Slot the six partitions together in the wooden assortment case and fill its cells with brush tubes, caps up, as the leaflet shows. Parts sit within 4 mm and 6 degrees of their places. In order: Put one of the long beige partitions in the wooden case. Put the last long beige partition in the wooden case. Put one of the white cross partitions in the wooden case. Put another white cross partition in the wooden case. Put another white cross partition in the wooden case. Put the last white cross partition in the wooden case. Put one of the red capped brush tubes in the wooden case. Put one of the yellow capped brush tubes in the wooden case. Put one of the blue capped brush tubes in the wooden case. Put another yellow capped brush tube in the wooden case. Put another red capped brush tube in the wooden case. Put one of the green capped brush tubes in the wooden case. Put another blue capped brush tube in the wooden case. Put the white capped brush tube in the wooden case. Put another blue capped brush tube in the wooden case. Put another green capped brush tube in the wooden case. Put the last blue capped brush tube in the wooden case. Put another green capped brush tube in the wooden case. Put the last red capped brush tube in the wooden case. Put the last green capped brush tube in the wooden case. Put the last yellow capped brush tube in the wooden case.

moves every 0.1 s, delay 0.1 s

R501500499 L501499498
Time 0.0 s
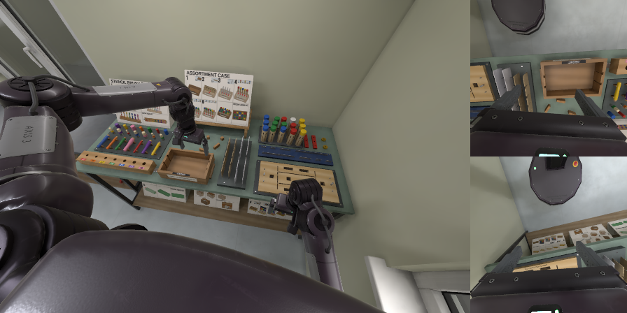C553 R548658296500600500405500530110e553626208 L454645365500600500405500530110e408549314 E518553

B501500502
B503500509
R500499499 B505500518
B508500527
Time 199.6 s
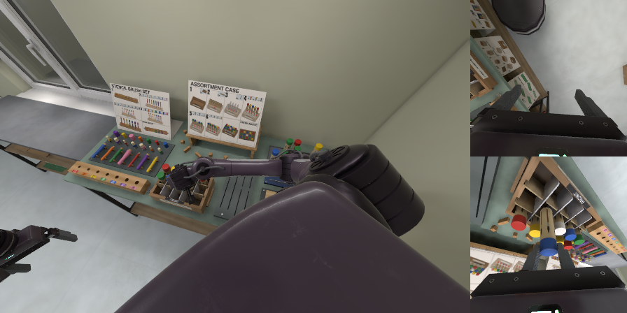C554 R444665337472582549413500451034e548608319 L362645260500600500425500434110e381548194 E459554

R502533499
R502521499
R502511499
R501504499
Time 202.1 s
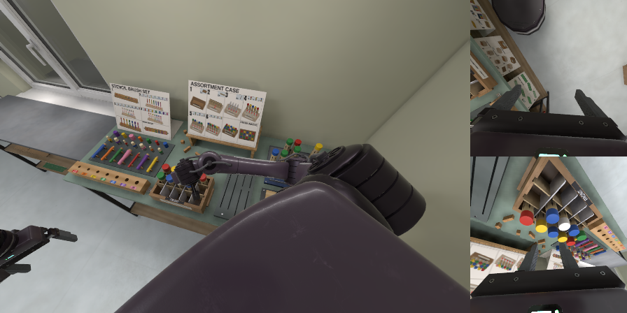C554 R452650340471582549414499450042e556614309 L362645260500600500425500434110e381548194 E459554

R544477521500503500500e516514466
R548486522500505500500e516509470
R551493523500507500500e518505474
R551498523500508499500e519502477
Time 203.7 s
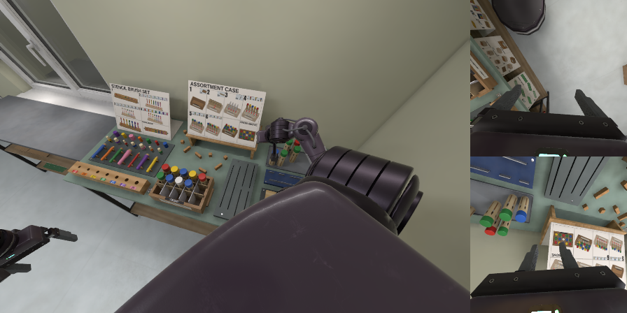C554 R540643378495583556400499493042e580614276 L361645260500600500425500434110e381548194 E459554

R553499515500509499500e509494501
R553500514500508500500
R553503514500507500500
R552507513500506500500
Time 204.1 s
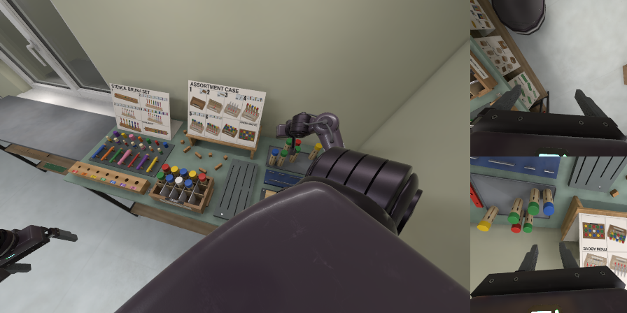C554 R564644385502583556400499505042e584611276 L361645261500600500425500434110e381548194 E459554

R549515513501504500500
R545523512
R537533509
R527541506
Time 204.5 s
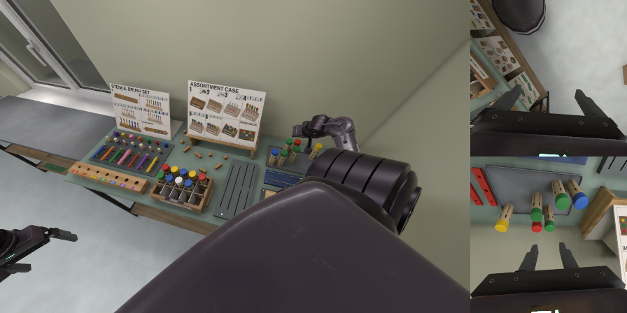C554 R583655391504583556400499509042e588609275 L361645261500600500425500434110e380548195 E459554

R516540503
R507534501e502499501
R501523499
R500512498
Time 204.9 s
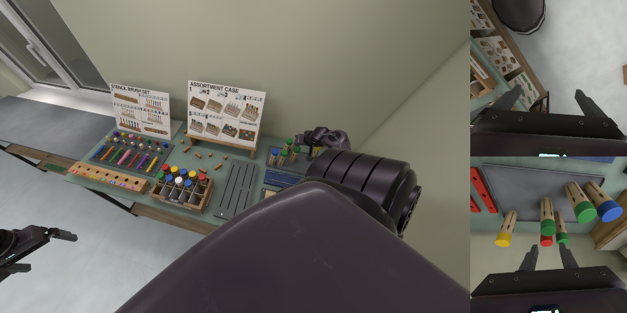C554 R588669392504583556400499509042e589608275 L361645261500600500425500434110e380548194 E459554

R499504498
hold
hold
R500499499
hold
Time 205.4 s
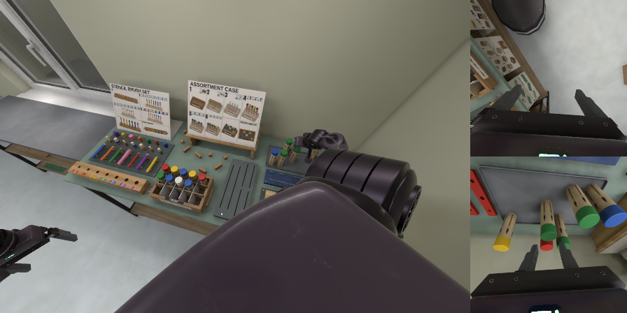C554 R588671392504582556400499509042e589608275 L361645261500600500425500434110e380548194 E459554

hold
R500499498
R499499498
hold
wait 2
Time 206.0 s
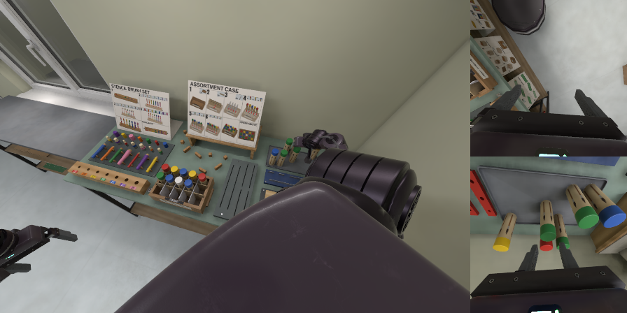C554 R587671392504582556400499509042e589608275 L361645261500600500425500434110e380548195 E459554

R499505498500500499500
R498512498
R499516498
R500516499
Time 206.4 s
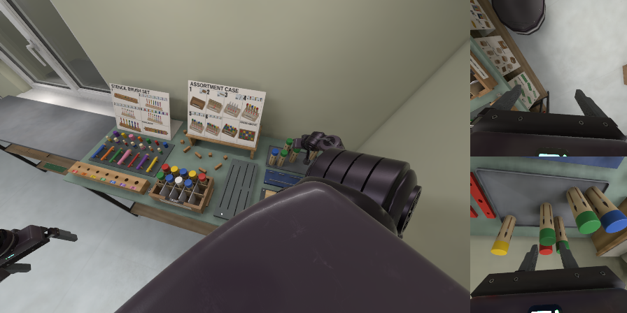C554 R587674391505582556400500509042e588608275 L361645261500600500425500434110e380548195 E459554

R500512499
R500508499
hold
hold
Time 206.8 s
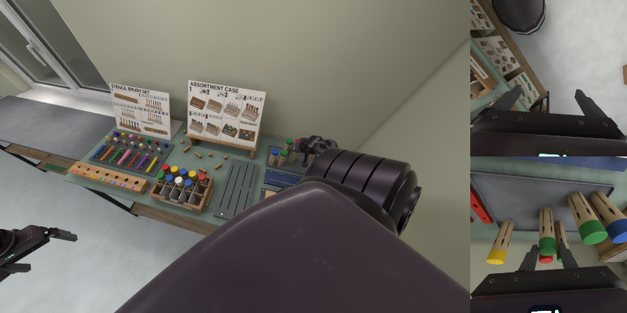C554 R587680391505582556400500509042e587609275 L361645261500600500425500434110e380548194 E459554

hold
R501499498500500500489
hold
hold
hold
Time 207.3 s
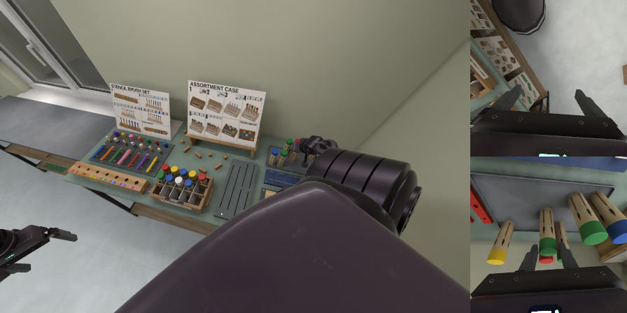C554 R587679391505582556400500509042e587609275 L361645261500600500425500434110e381548194 E459554

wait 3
R500500499500500500496
hold
hold
R500491499
R500481499
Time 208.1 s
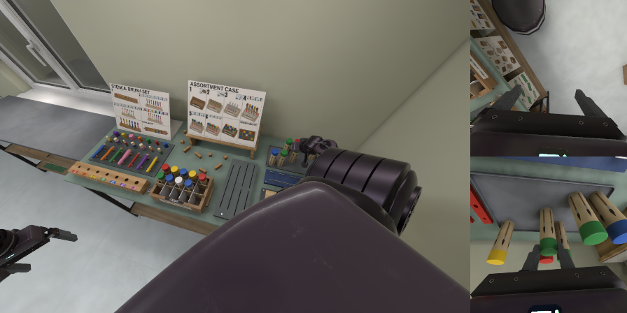C554 R587679391505582556400500509034e587609275 L361645261500600500425500434110e381548195 E459554

R500467499
R500456499
R498449498
R493448496
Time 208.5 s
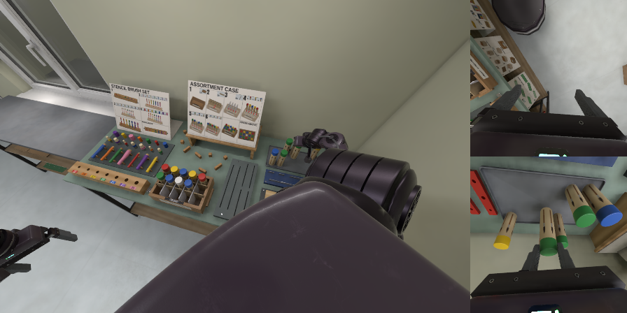C554 R587664391505582556400500509034e589608274 L361645261500600500425500434110e380548194 E459554

R480454491e499501505
R467462486e495504503
R458474481500499500500e491507500
R453485479500497500500
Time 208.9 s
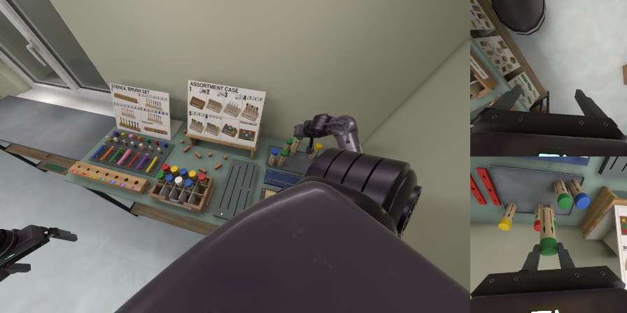C554 R576645387505582557400500509034e587610274 L361644261500600500425500434110e380548194 E459554

R450493478500495500500
R448497477500493501500
R449499477500492501500
R450500477500491500500
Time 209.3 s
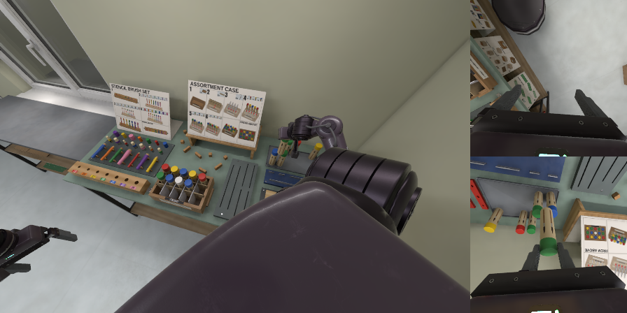C554 R554643377500582557400500500034e582613270 L361645261500600500425500434110e381548194 E459554

R449500478500491500500e494503498
R450500478500491500500e495503501
R450500478500492501500e495503503
R450500477500492501500e496503505
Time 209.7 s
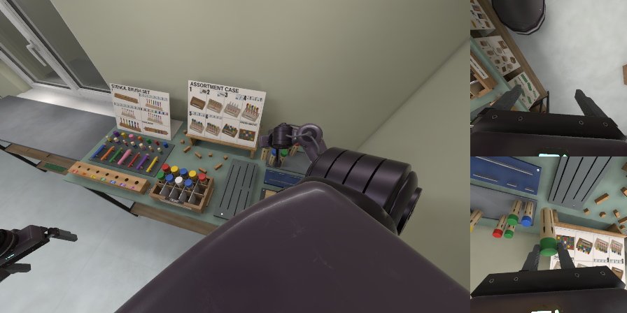C554 R534643368494582556401501489034e581614269 L361645261500600500425500434110e381548195 E459554

R450500477500491500500e497501509
R450500478500491500500e499500515
R450500478500491501500e499500521
R451500477500491501500e496501525
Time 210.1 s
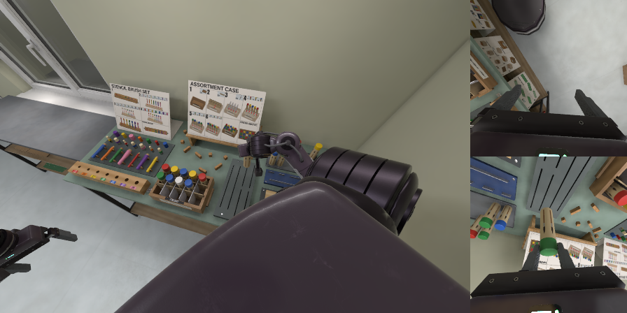C554 R511643358487583555403501476034e580614273 L362645261500600500425500434110e381548195 E459554

R451500477500491501500e491501528
R451500478500491500500e485503530
R451500478500491500500e479505529
R450500477500491501500e474505527
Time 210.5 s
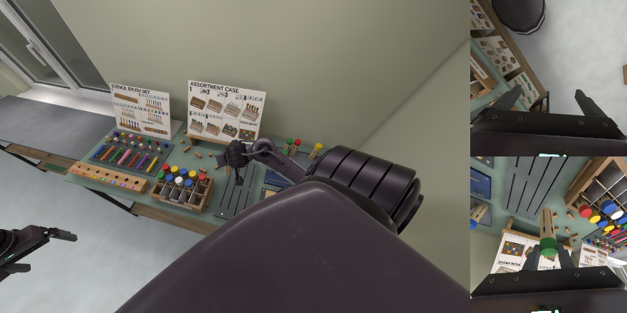C554 R489643348480583553407501463034e577615285 L362645261500600500425500434110e381548194 E459554

R450500477499492501500e469506526
R452499477499493501500e465506523
R458499480500495501500e467504519
R467500484500497500500e472503515
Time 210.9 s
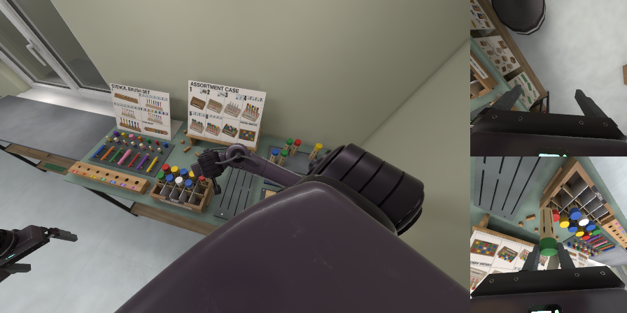C554 R467644338474583550412500453034e565617297 L362645260500600500425500434110e381548194 E459554

R479500489e480502508
R490499494e488501505
Re494501502
R501499500
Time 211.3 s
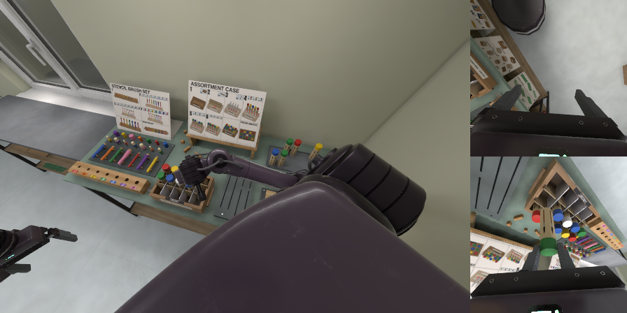C554 R456644333473583549413501451034e556617302 L362645260500600500425500434110e381548194 E459554

hold
hold
hold
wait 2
R503500500
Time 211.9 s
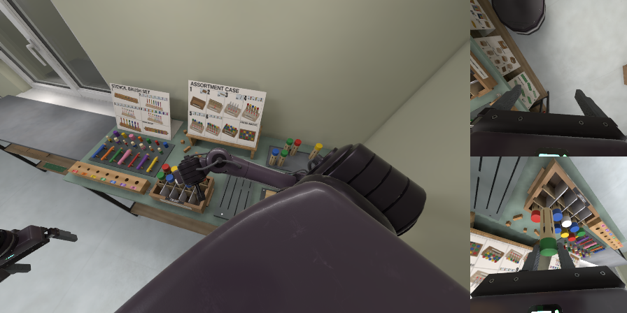C554 R456644334473583549413501450034e556618301 L362645260500600500425500434110e381548194 E459554

hold
hold
hold
R502507499500499501500
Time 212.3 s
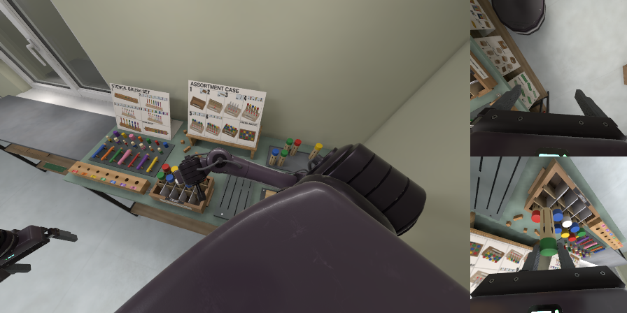C554 R456644334473583549413501450034e556617302 L362645260500600500425500434110e381548194 E459554

R502517499
R502529500
R501540500500500501500
R502547500
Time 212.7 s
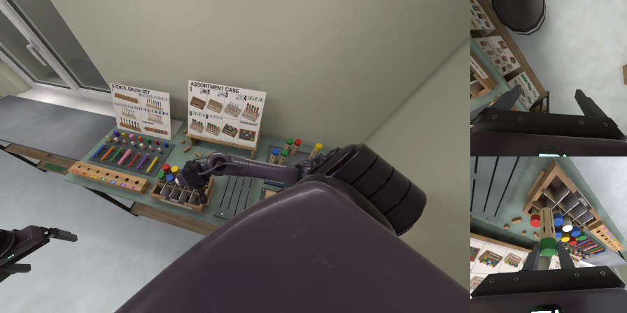C554 R456654333472582549413500450034e560608316 L362645260500600500425500434110e381548194 E459554

R503549500
R502543499
R502534499
R502522498
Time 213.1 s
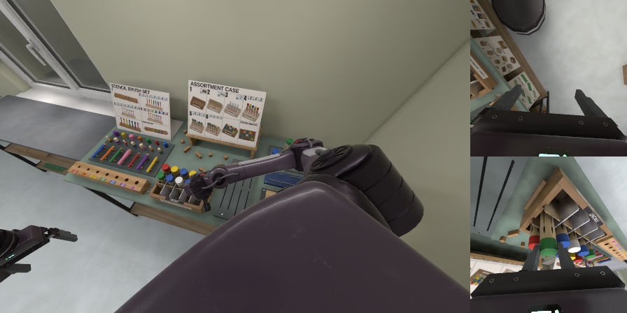C554 R457672334471582549413500450034e558602323 L362645260500600500425500434110e381548194 E459554

R501511499
R501504499
R501501499
hold
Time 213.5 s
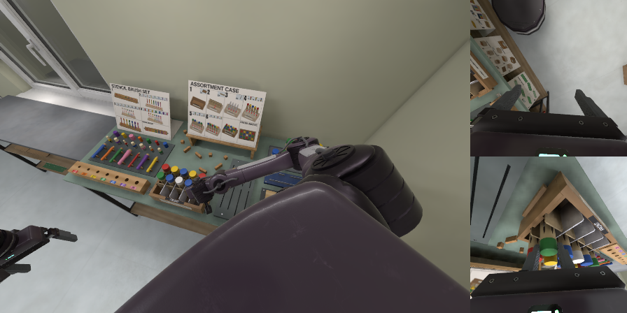C554 R457678334471582549413499450034e556602324 L362645260500600500425500434110e381548194 E459554

hold
R501501499500500500510
R501501499500500500508
hold
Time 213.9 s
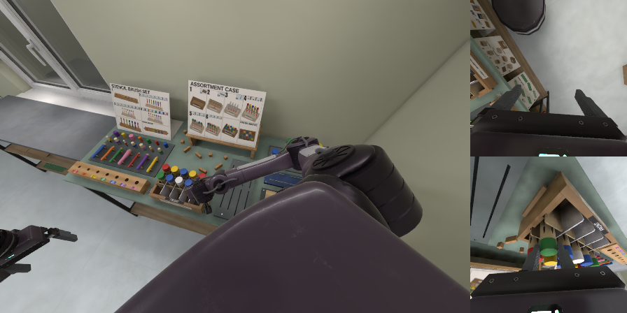C554 R457678334471582550413500450034e555602324 L362645260500600500425500434110e381548194 E459554

hold
hold
hold
hold
hold
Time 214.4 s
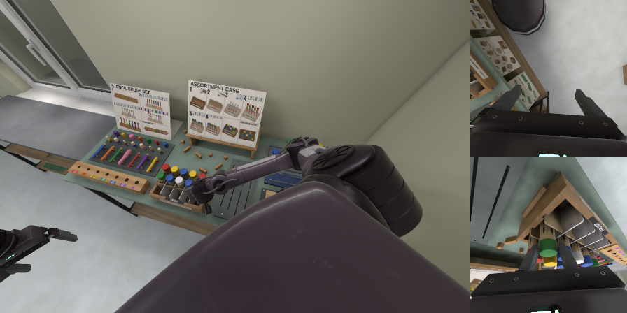C554 R457679334471582549413500450042e556602324 L362645260500600500425500434110e381548194 E459554

R501491500
R502482500e504499500
R505476501e508499498
R510473503e514500495
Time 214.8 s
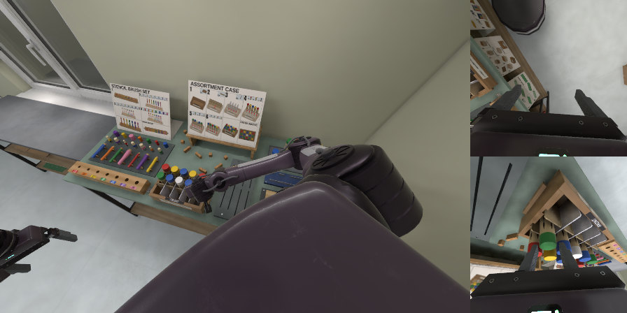C554 R457672334471582549413500450042e558601324 L362645260500600500425500434110e381548194 E459554

R525479506500502500500e524495495
R539487511500505500500e531489497
R545494514500511500500e530488496
R544499514500516500500e524493493
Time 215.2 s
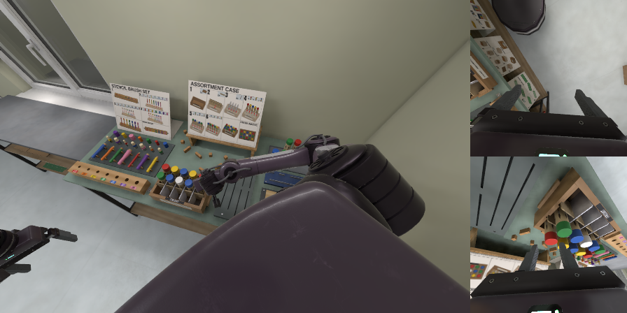C554 R472665338476582551409499458042e571597322 L362645260500600500425500434110e381548194 E459554

R540501513500518500500e519498490
R537500513500519500500e516502486
R535499512500519500500
R536500512500518499500
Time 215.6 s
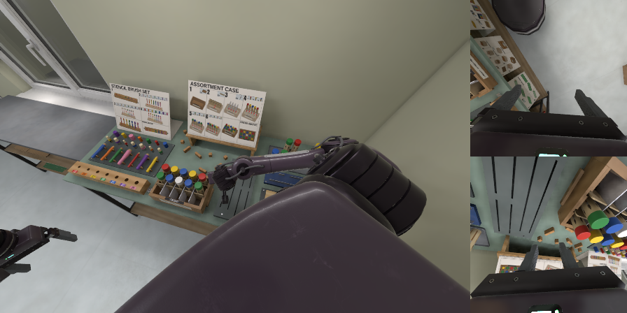C554 R488666344491582556401499485042e580596316 L362645260500600500425500434110e381548194 E459554

R536500513500518499500
R536500514500519500500
R535500515500519500500
R534500515501518500500
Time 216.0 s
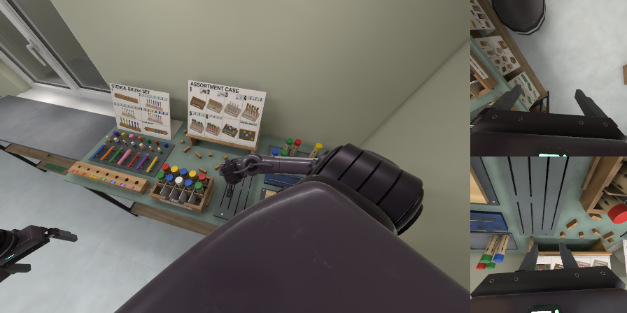C554 R502666350505583556400499510042e584599309 L362645260500600500425500434110e381548194 E459554

R534499515501518499500
R533499516500519499500
R533499516500519500500
R533499517501518500500
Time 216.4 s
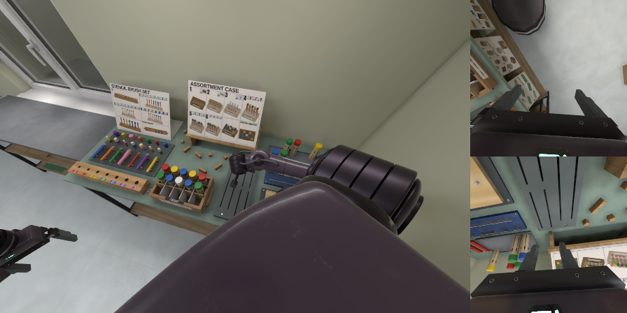C554 R518666358523583551409500541042e587605295 L362645260500600500425500434110e381548194 E459554

R532499517501518500500
R532500517500518500500
R531499518500518500500
R531499518500519499500
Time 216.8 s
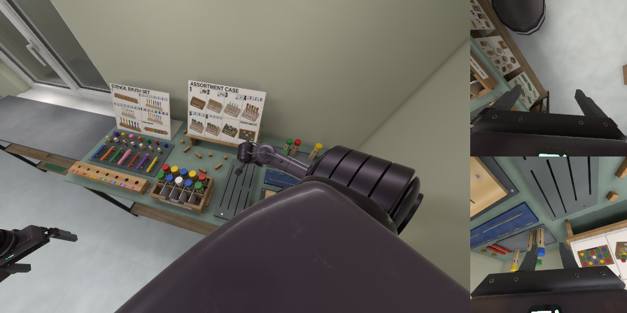C554 R532666366536583543424500565042e584610289 L362645260500600500425500434110e381548194 E459554

R530499519500519499500
R530499520500518500500
R534500524501515500500
R537501528501513500500
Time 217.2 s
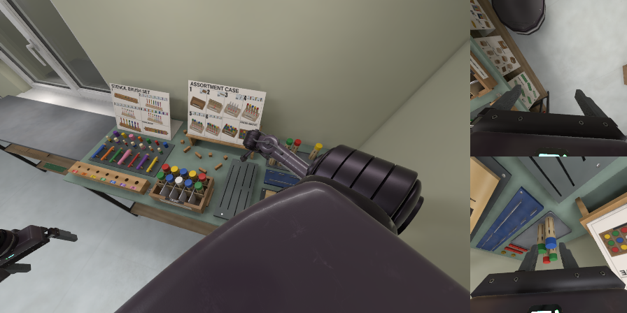C554 R544666374546583532442500581042e579613289 L362645260500600500425500434110e381548194 E459554

R533505527500508500500
R525510521
R514509511
R505507503
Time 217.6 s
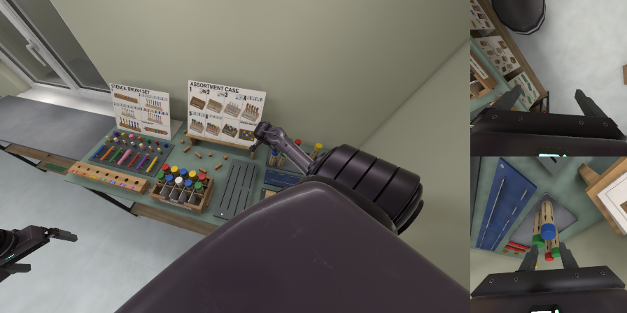C554 R557670385549583528450500587042e577612293 L362645260500600500425500434110e381548194 E459554

hold
R501500499
hold
hold
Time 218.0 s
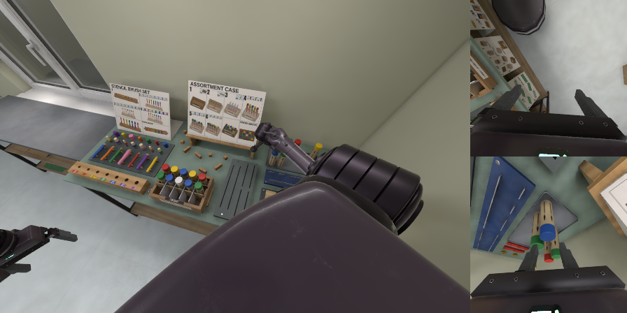C554 R557671386549583528450500587042e577612294 L362645260500600500425500434110e381548194 E459554

hold
hold
R499499498
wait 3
R500505499500501500500
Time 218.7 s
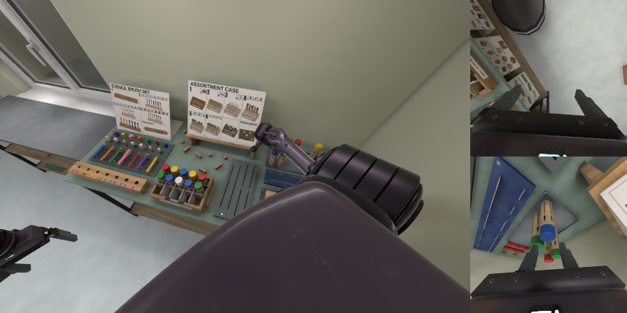C554 R557671386549583528450500586042e577612294 L362645260500600500425500434110e381548194 E459554

R500511498501502500500
R500516498501503499500
R500517499500503499500e496498512
R500513499500502500500e496498510
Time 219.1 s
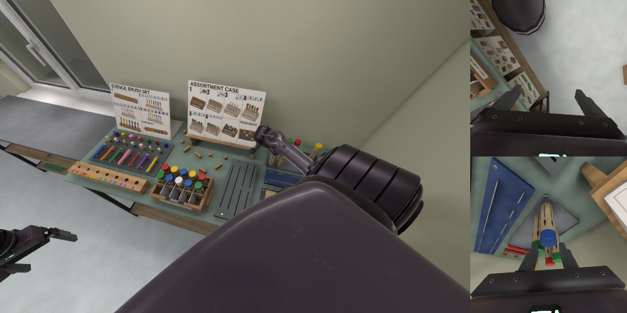C554 R557677385550582527453500588042e576611297 L362645260500600500425500434110e381548194 E459554

R500507499
hold
hold
R501499499500501500489
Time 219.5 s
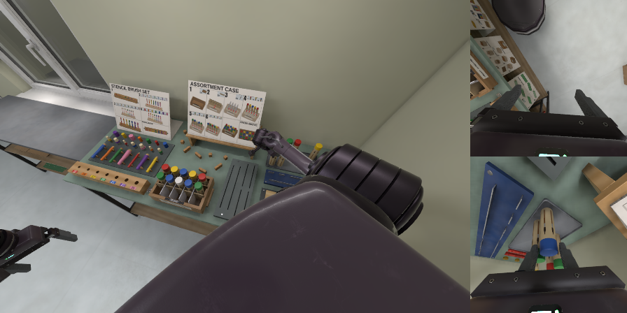C554 R557680385551582526454500589042e576611297 L362645260500600500425500434110e381548194 E459554

hold
hold
hold
hold
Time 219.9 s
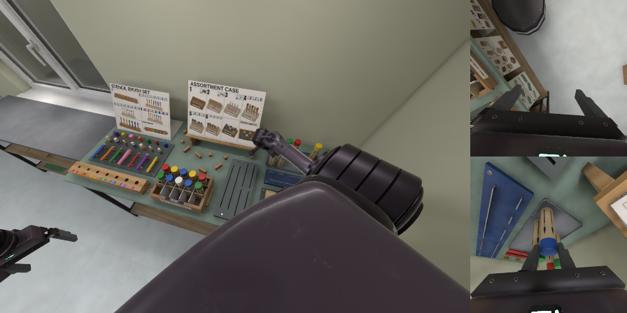C554 R557680385551582526455500589035e576611298 L362645260500600500425500434110e381548194 E459554

hold
R500500499500500500496
hold
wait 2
R501491499
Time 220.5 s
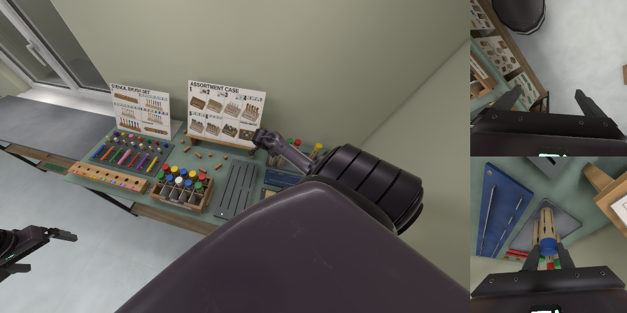C554 R557680385551582526455500589035e576611298 L362645260500600500425500434110e381548194 E459554

R500480499
R499466499
R497455498
R491450497500500500500
